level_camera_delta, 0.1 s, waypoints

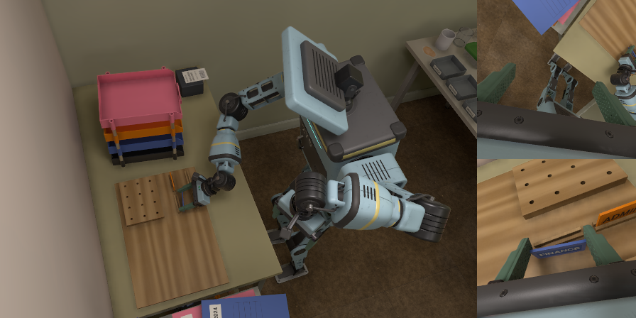R -102 1565 828, -79 60 -11, -14 -1 99, 73. L 230 1043 475, -1 100 0, -68 -1 73, 110. Base. Camera 1611, 7 83 55, 100 -8 0

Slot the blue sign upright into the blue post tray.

R501500500499499500490 L500499500499500501500 B501500500
